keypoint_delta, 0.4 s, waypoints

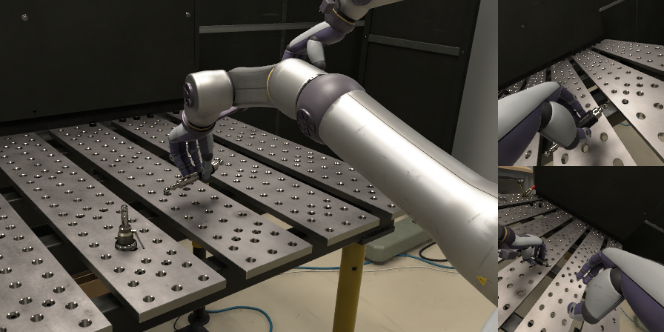R 119 237 1101, -8 98 -20, -68 9 73, 48, tips 16 19 137, 25 84 138, 6 83 138, -15 84 134. L -86 413 1053, 17 97 16, 60 3 -80, 17, tips 17 -36 137, 24 -71 138, 6 -68 138, -13 -65 134. Camera 476, 2 35 94, 100 -4 0

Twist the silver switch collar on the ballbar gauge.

R457524522443451423462481441t500500500i500500500r500500500 L505448432556461571570463545t501473489i499517494m500508496r500505498
